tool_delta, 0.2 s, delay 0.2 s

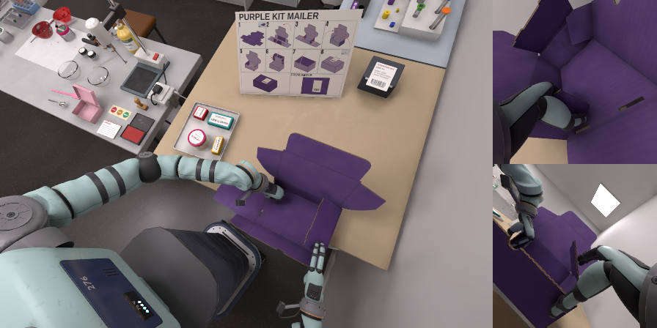R 107 729 -49, 21 67 72, 19 -75 64, 81, tips 13 -11 103, 17 90 104, 3 90 105. L 0 809 144, 0 100 0, -97 0 23, 0, tips 16 -30 104, 19 -41 105, 3 -40 105. Base. Camera 1623, -12 94 32, 99 13 0

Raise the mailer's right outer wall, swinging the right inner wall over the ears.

R511529531545510486500t500501500i503502500m500500500 L499501516500500500501t498490497i498507497m500501499 B500500500
